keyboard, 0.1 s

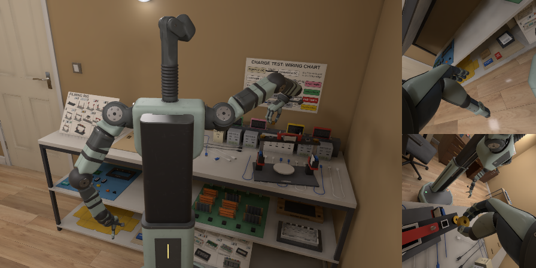R 403 536 1419, -3 100 2, -91 -2 -42, 20, tips 13 23 104, 20 56 105, 5 56 104, -8 36 47. L -420 1092 1179, 2 100 1, 4 1 -100, 81, tips 13 10 103, 18 -89 104, 3 -90 105, -11 -90 102. Base. Camera 1620, 1 40 92, 100 -3 0

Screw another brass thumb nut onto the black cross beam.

R> d11 f4 s4 q1 x15
